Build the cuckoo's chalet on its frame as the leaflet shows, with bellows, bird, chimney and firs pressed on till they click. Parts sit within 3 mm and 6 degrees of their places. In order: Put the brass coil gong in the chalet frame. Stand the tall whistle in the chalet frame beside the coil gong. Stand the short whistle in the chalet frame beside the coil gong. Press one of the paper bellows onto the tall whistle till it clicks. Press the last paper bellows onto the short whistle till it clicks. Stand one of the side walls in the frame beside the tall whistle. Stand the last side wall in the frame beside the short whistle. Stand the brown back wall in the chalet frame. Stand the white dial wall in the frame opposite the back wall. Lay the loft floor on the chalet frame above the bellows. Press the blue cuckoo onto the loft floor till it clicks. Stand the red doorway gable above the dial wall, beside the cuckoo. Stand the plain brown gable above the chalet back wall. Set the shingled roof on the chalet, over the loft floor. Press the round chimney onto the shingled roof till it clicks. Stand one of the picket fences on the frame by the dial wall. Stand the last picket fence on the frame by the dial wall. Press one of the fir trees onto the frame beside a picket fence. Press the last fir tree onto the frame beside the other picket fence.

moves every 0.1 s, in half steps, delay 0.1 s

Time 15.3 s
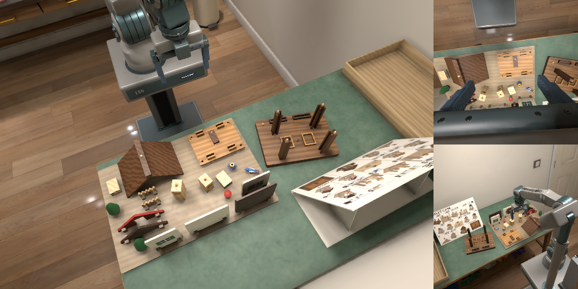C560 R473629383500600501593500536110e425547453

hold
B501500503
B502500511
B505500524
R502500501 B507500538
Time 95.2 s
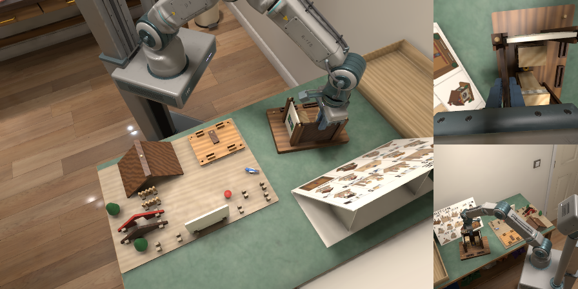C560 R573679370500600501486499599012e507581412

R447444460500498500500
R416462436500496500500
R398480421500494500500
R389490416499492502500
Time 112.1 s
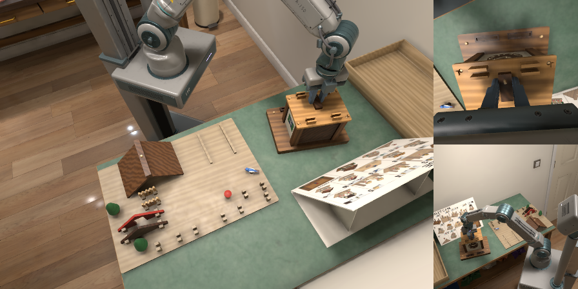C560 R571672388500600500599500513021e504571429

hold
hold
R500488500
R498464499
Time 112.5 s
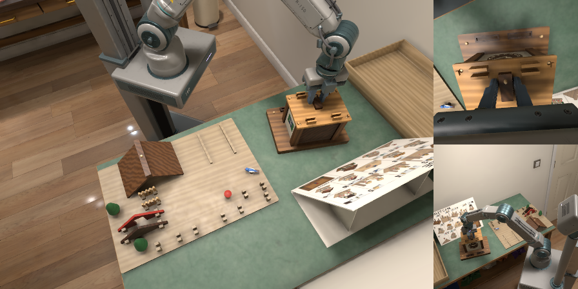C560 R571671388500600500599500513027e504572429

R487442488500498500500
R467436472500492500500
R442456448500480500500
R420486429500462500500
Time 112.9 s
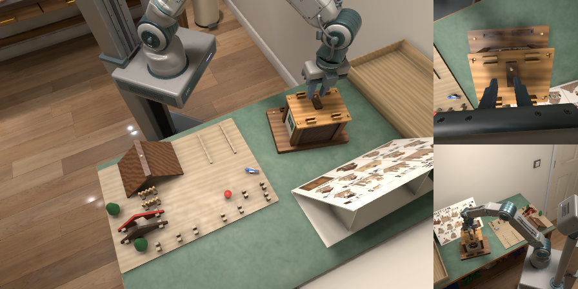C560 R566661385500600500599500517027e500568429

R409518420500444500503
R405536419499432502500
R409548420499426502500
R412552423499422502500
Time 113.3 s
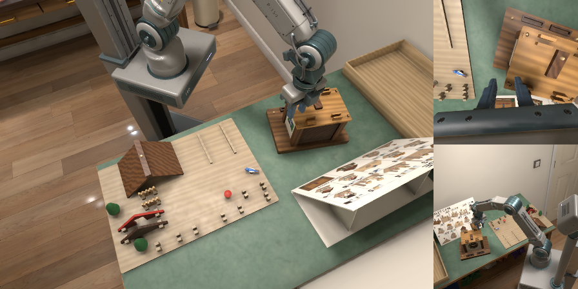C560 R548665369500600500585500553030e491564422

R412556423500420500500
R413560425500422500500
R417568428500428500500
R425574435499436502500
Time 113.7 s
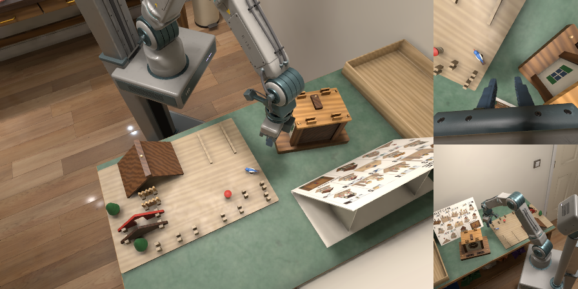C560 R531676354500600500545499589030e485566410

R438578447498452501500
R455578462498470499500
R473570478500484500500
R487558488
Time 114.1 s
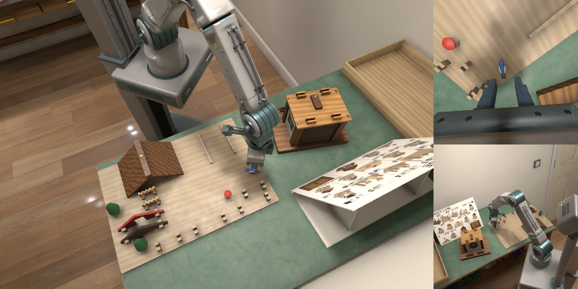C560 R520692345500600500517500598030e482572398

R495538494
R498518499
hold
hold
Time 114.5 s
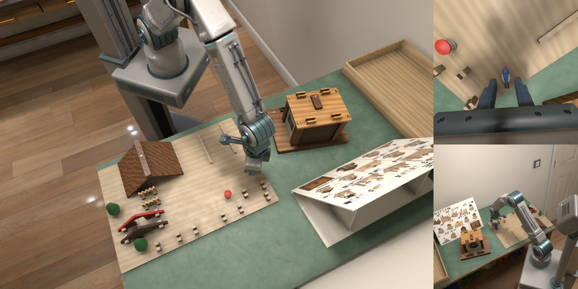C560 R519698344500600500516500599030e483577393

hold
R499518502
R499536502501502498500
R501542502
R502532501
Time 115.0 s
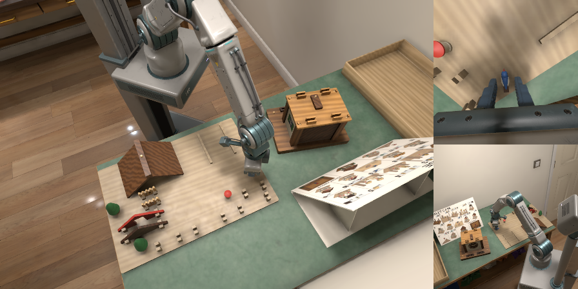C560 R519703344500600501517499599030e484578392

R500518500
R500508500
hold
R499500502500500500470
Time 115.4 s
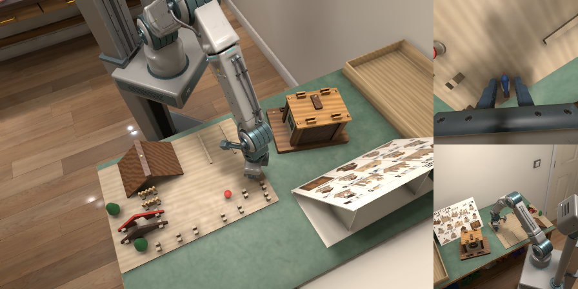C560 R519706344501600501517499599030e485581390

hold
hold
hold
R500498500
R500490500
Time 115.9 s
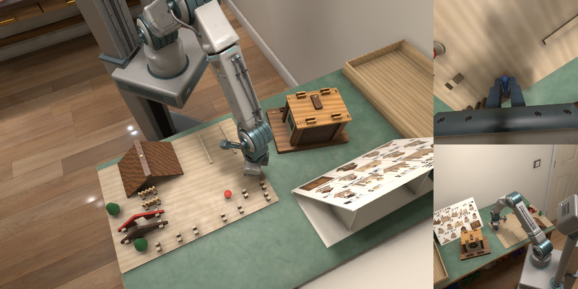C560 R519706344501600501517499599013e485581390

R500480500
R500474500
R501476498
R500486500
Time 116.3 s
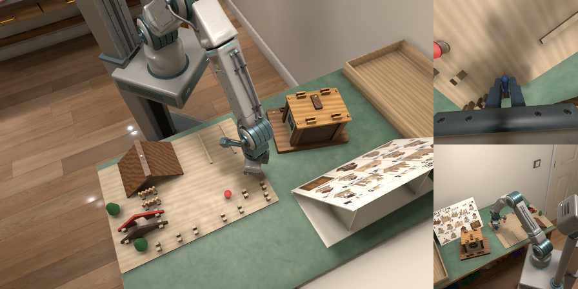C560 R519702344501600500517499599013e484579391

R500494500
hold
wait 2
R505474504
R512448510500504500500
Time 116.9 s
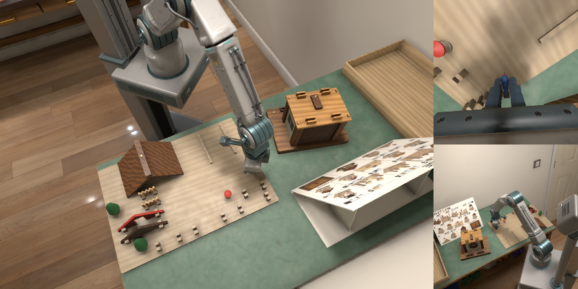C560 R519701344501600501517499599013e484578392

R526424524498516499500
R543420539500530500500
R561416557499546502500
R574418567502558501500
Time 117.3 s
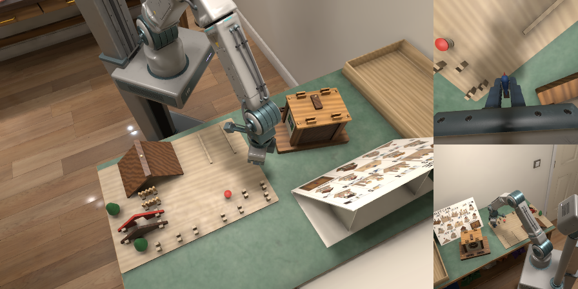C560 R523689348501600500527500596013e483571400

R582422576500568500500
R584426576502574501500
R586426579502576501500
R586428577500576500500
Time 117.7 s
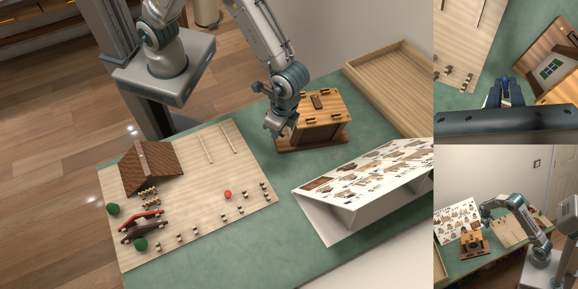C560 R539673362500600500566500576013e488565415

R587432579500572500500
R589438582500568500500
R587454579502556501500
R582478576502544501500
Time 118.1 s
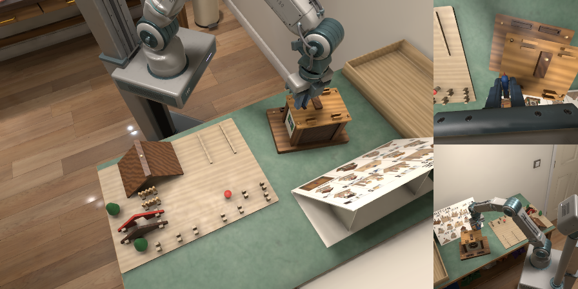C560 R557659378500600500594500535013e493564427

R563514556500526500500
R541542537
R518550516501502498500
R507540506
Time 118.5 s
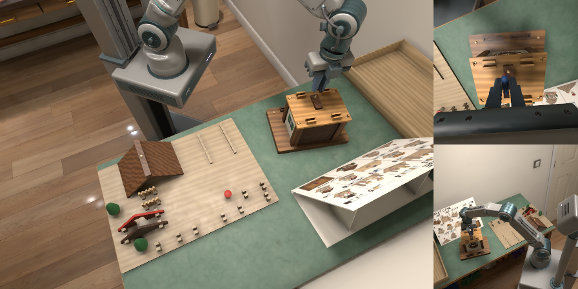C560 R570660390499600500599501515013e501568432

R498522499
hold
hold
hold
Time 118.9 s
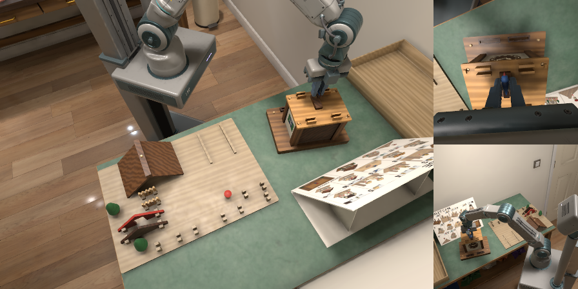C560 R570665390500600500599500514013e502569431

hold
R500506500
R501514498
R501518498
R500518500
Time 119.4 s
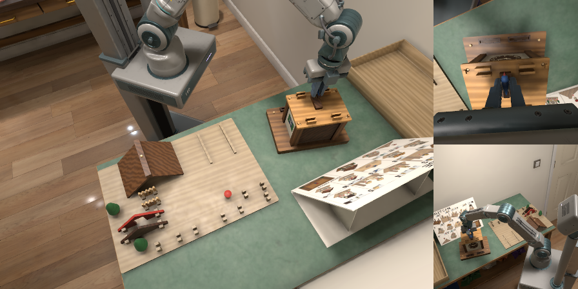C560 R570666390500600500599500515013e503570431

R500516500
R499516502
R500514500
R500516500
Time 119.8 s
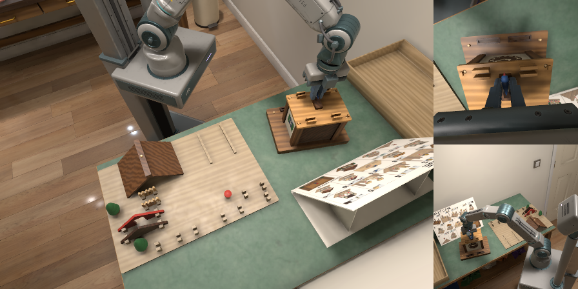C560 R570669390500600500599500515013e504570431

hold
hold
R500506500
R500496500
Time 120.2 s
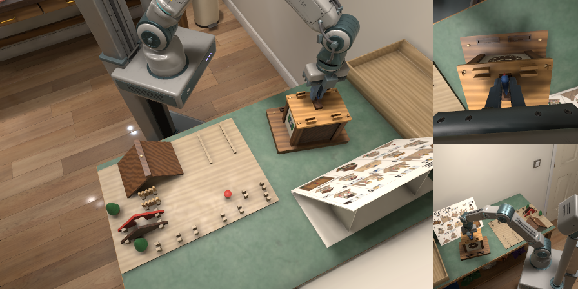C560 R570669390500600500599500515013e504571431

R499494502
hold
hold
R499498502
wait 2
R499502502
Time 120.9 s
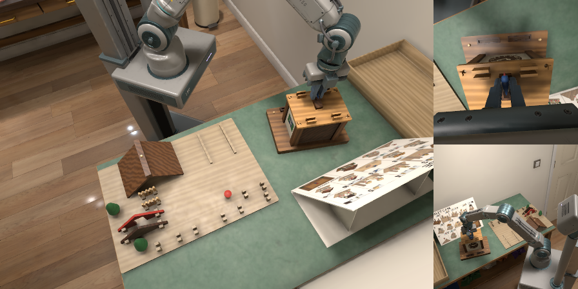C560 R570668390500600500599500515013e503570431

R499506502500500500510
R499506502500500500506
R500504500
hold
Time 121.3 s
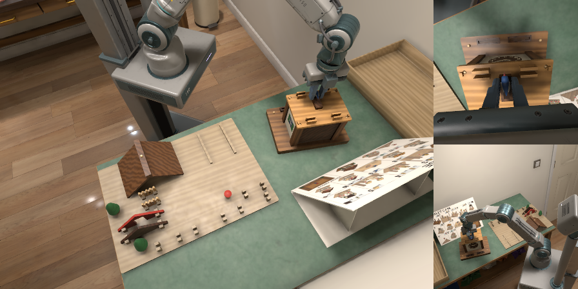C560 R571669390500600500599500515019e504570431

R499498498
R495474496
R486450490500498500500
R458448473500492500500
R424466453500482500500
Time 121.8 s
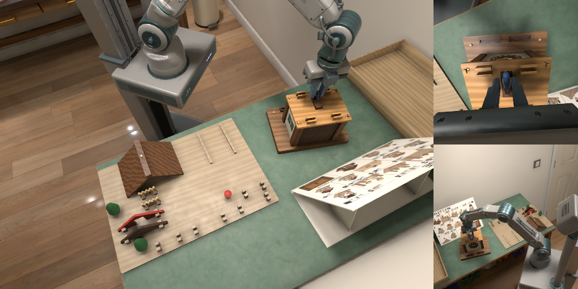C560 R570665390500600500599500515019e502569431

R394490434500474500500
R382504426500466500500
R378514425499460502500
R378516425499456502500
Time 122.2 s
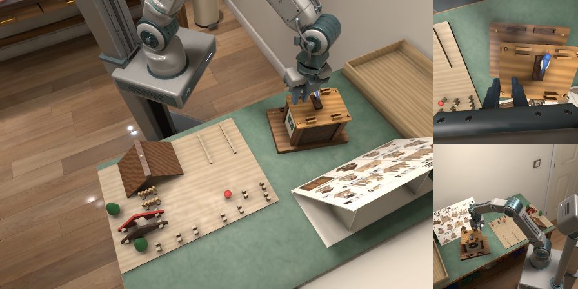C560 R551661378500600500595500531019e490562427

R378516425499454502500
R378516425500450500500
R378516425500448500500
R378516425500446500504
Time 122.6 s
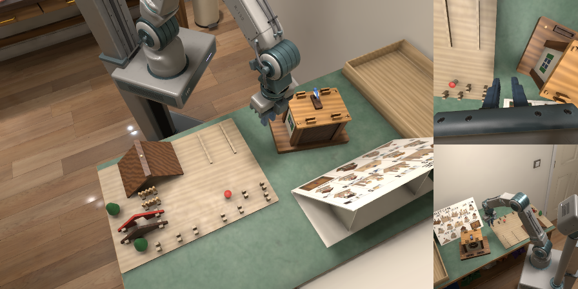C560 R527664364500600500581500559019e479559421

R378518425499444502500
R378518425499442502500
R377518423499442502500
R377516423500444500500
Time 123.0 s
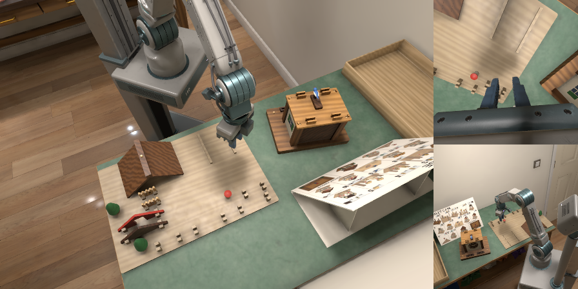C560 R502668349500600500553500585023e470558413

R378516425500444500500
R377516427500444500500
R378516425498446501500
R378516425498448501500
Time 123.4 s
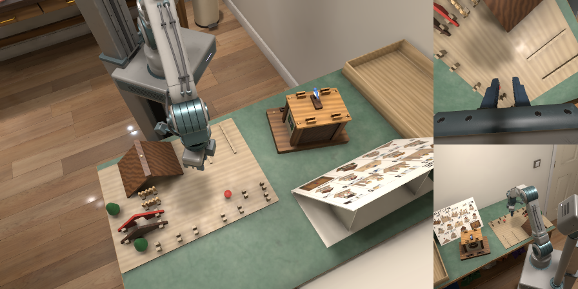C560 R478671334501600501516499599023e461561403

R378516425499452502500
R378516425500456500500
R380518426500460500500
R385520429500464500500
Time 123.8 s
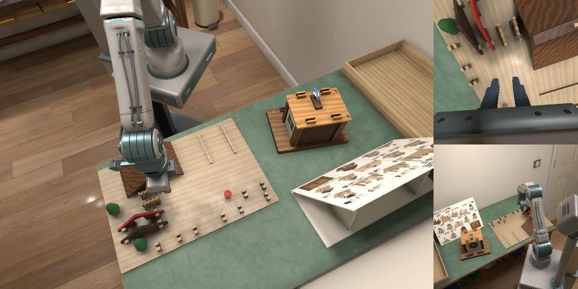C560 R453674319500600501483499599023e450567392

R399528440499470502500
R418536452498478501500
R449544469498488499500
R475544485
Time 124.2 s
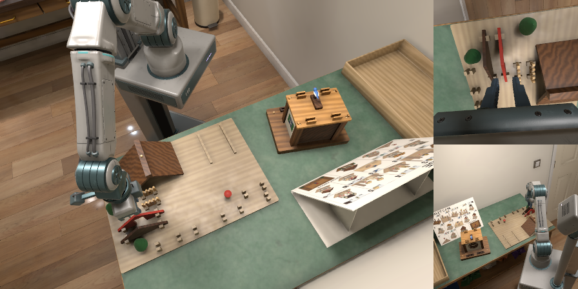C560 R433680307500600501462499593023e439576382

R493530494
R500512500499500502500
R500500500
hold
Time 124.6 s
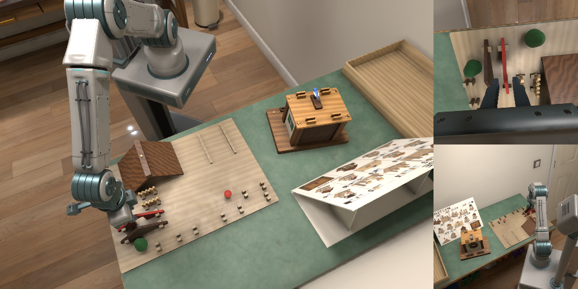C560 R429686305500600501461500592023e437580379

hold
R504512501
R506524500
R506538500501500498500
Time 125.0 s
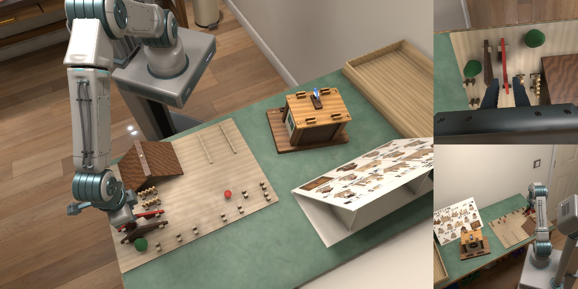C560 R430686305500600500461500592023e437580378

R502540499
R499536502
R500524500
R500512500
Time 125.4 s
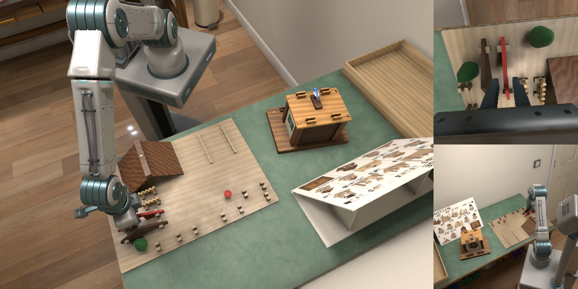C560 R430694305501600501461500592023e437584376

R500504500
hold
R500500500500500500477
hold
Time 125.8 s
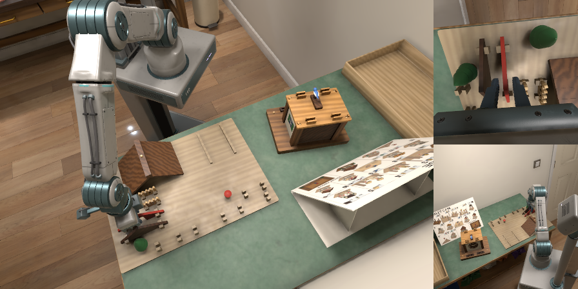C560 R430696305501600501461500592023e437584375

hold
hold
R500492500
R500478500
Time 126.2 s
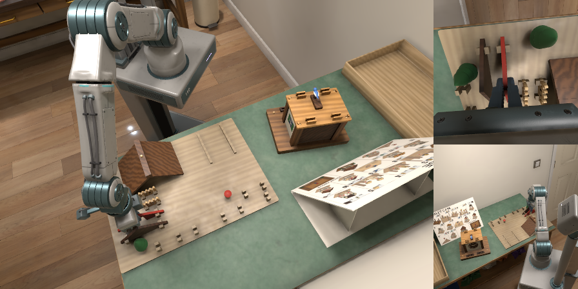C560 R430695305501600501461500592006e437585375

R500464500
R501460502
R500470500
R500484500
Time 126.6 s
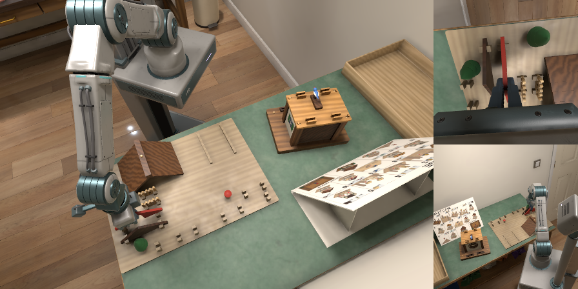C560 R430689305501600501461500592006e437582377

hold
hold
R510478507
R525456515
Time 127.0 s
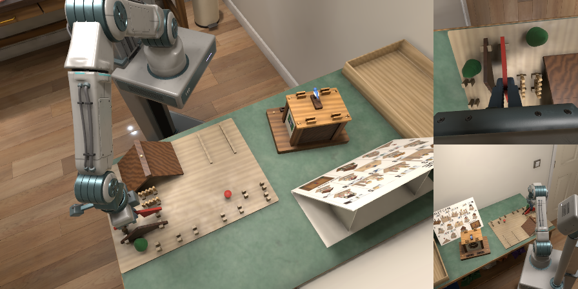C560 R430688305501600501461500592006e437581378

R549444531
R574452548500502500500
R594460563500504500500
R607466570500506500500
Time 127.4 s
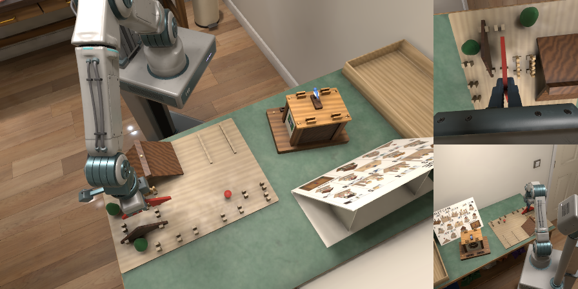C560 R441678312501600500462500592006e441573385

R612470574501506498500
R614470574501506498500
R614470574501506498500
R614470574502506499500
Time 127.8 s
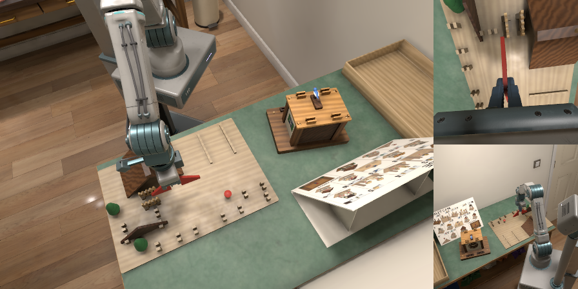C560 R464672326501600500465501594006e450564397

R614472574502508499500
R613470572502508499500
R614470574501508498500
R614470574501508498500
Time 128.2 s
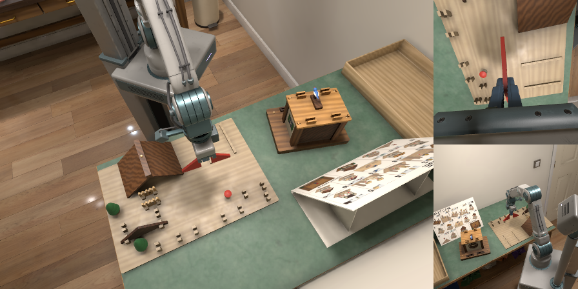C560 R486666341502600500470500596006e458558407

R614472574501508498500
R614470572501508498500
R614470574501506498500
R614470574501506498500
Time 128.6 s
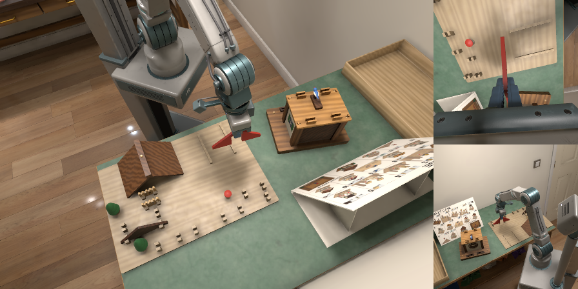C560 R509660356503600500476501597006e464556416

R612470574501508498500
R613470572501508498500
R613472572501506498500
R614472574501506498500
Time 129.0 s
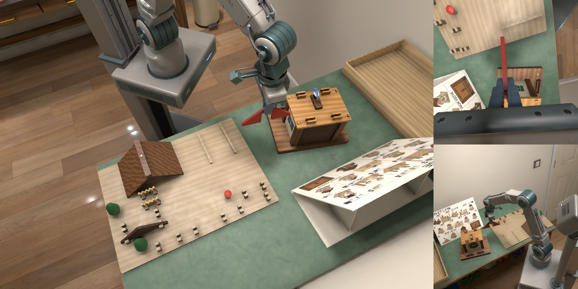C560 R531654370503600500481501598006e470555421

R613472576502506499500
R612472574501506498500
R607476568501504498500
R600484564500504500500
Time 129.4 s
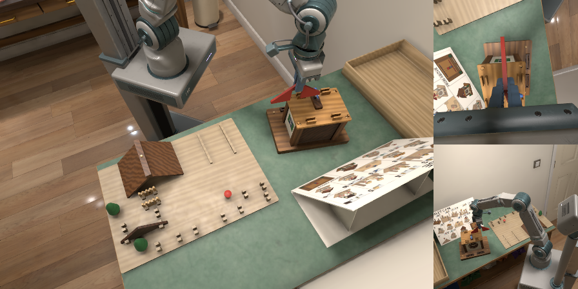C560 R554649385504600500485501599006e478558424

R581504552
R559524540
R532536520501502498500
R512534508
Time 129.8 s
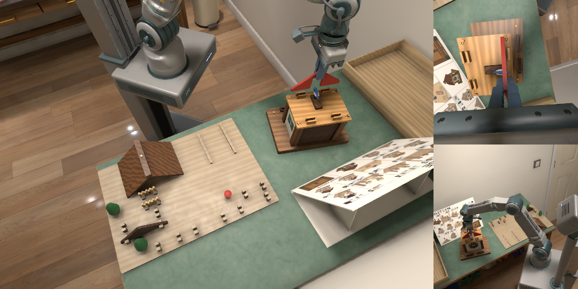C560 R569650394503600500486500599006e489562424

R502522501
hold
hold
hold
R498510499
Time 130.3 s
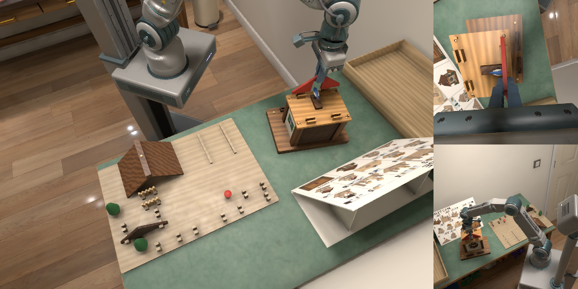C560 R570654395504600500487500599006e491564424

R498520499498498499500
R498526499
R500522500
R498514499
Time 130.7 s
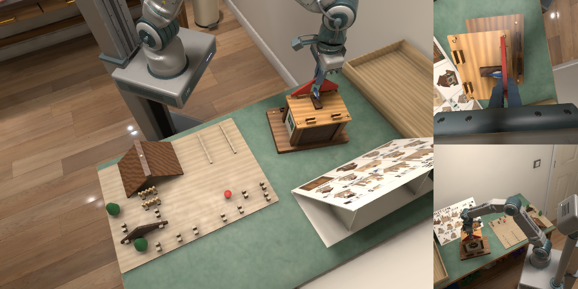C560 R570657395504600499486501599006e491564423

R496506499
R496502499499500502500
R500504500501500504500
R502508501500500506500
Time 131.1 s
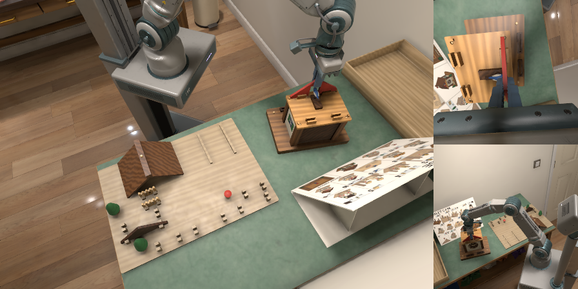C560 R569659395504600499486501599006e492564423

R502508501498500506500
R502504501
hold
hold
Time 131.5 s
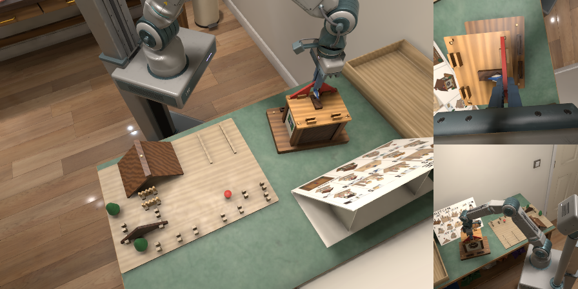C560 R570660395500600499486501599006e494566423

R500500500502500501510
R500500500500500500506
hold
hold
